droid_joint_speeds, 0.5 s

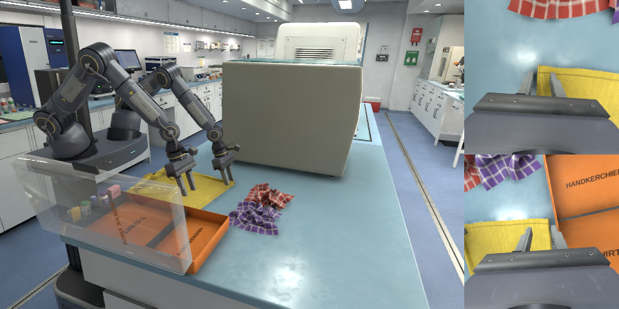R joints -13 53 -6 91 -41 26 50, 581 -124 92, 31 0 -95, -14 -99 -5, 39. L joints -23 72 -38 78 35 23 -27, 624 157 17, 31 0 -95, -11 -99 -3, 33. Torso joints 596. Base. Camera 1077 -946 579, -35 87 -34, 93 38 2

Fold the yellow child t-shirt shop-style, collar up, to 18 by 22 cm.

[0.00, 0.00, 0.00, 0.00, 0.00, 0.00, 0.00, 0.65, 0.00, 0.02, -0.01, -0.02, 0.00, 0.01, 0.01, 0.75, 0.000, 0.000, 0.000, 0.000]
